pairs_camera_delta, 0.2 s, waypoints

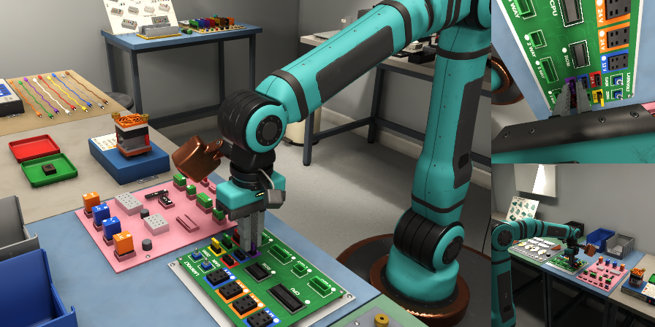R 9 134 795, 0 89 45, -82 26 -51, 14. Camera 512, 0 -89 -45

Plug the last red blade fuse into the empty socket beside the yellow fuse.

position x=-1 y=-6 z=-4 rotation rx=+0.0 ry=+0.0 rz=+0.1
